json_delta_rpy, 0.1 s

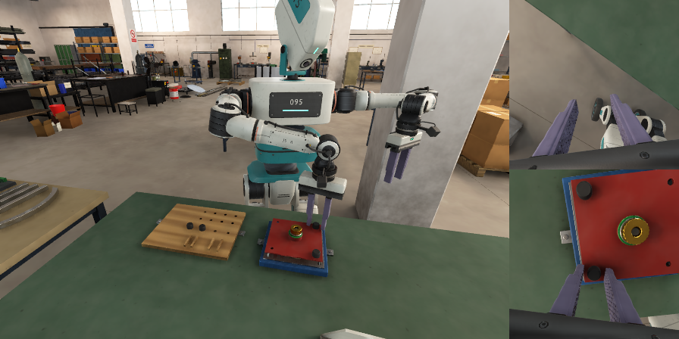R 461 8 49, 0 0 -100, -56 -83 0, 34. L 341 330 136, 0 0 -100, 42 -91 0, 54. Base. Camera 1061 -263 539, -90 10 -43, 11 99 1

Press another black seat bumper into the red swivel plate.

{"right": {"position": {"x": -0.6, "y": -3.5, "z": 10.6}}}
